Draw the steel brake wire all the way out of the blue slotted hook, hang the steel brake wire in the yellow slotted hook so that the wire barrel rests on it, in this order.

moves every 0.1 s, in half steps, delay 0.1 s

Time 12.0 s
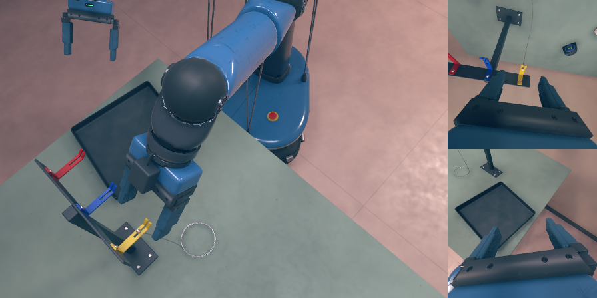C566 R404678399480568430403476503094e455652509 L457637291456578456571500429070e512623382

L544466544491500511500
L534476533494500506500
L521486518497500503500
L509494508
hold
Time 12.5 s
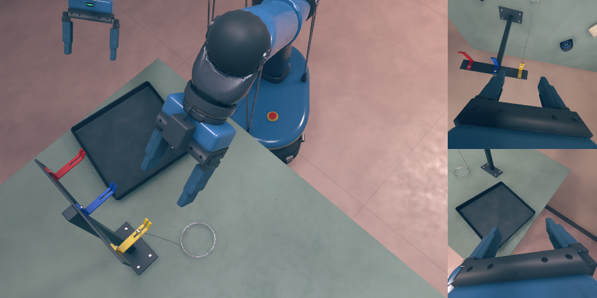C566 R404678399480568429403475503094e455652509 L466630300451572451571500429070e519632390

hold
hold
hold
hold
hold
hold
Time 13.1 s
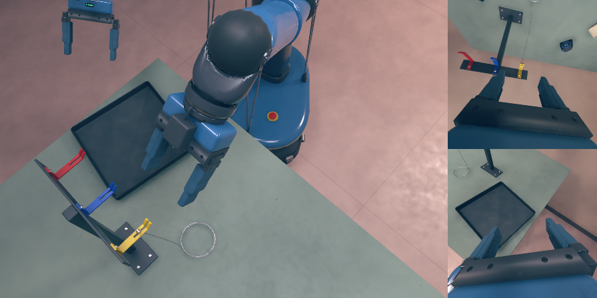C566 R404678399480568430403475503094e455652509 L466630300451572451571500429070e520632391

hold
hold
hold
hold
hold
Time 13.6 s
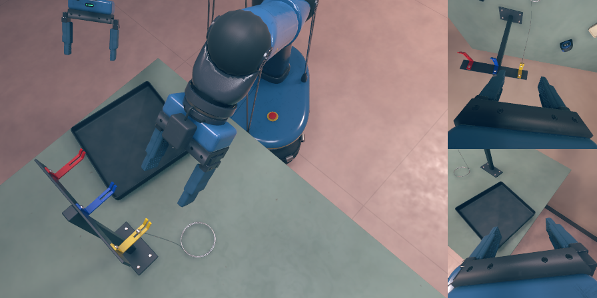C566 R404678399480568430403476503094e455652509 L466631300451572451571500429070e520632391

hold
hold
hold
hold
hold
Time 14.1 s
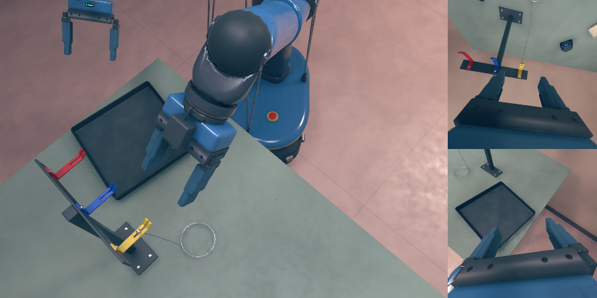C566 R404678399480568430403475503094e455652509 L466630300451572451571500429070e520632391

done
